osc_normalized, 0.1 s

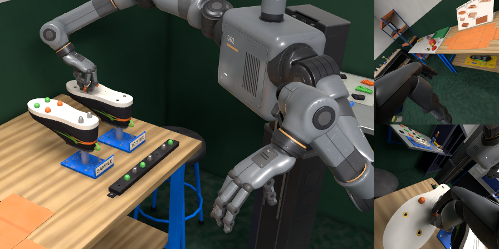R 427 -524 195, 0 -1 -100, -77 64 -1, 9, tips 17 33 124, 24 58 124, 6 59 124, -13 42 57. L 413 472 382, 0 0 -100, -100 0 0, 96, tips 17 13 122, 29 -106 123, 6 -107 125, -18 -107 121. Base. Camera 879 1078 978, -42 -77 -49, -89 45 5

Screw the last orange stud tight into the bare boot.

[-0.002, 0.003, -0.001, 0.001, 0.000, -0.353, 1.00, 0.000, 0.000, 0.000, 0.000, 0.000, 0.000, 0.000, 0.000, 0.000, 0.000, 0.000, 0.000, 0.000, 0.000, 0.000, 0.000, 0.000, 0.000, -1.00, 0.000, 0.000, 0.000, 0.000, 0.000, 0.000, 0.000, 0.000, 0.000, 0.000, 0.000, 0.000, 0.000, 0.000, 0.000]
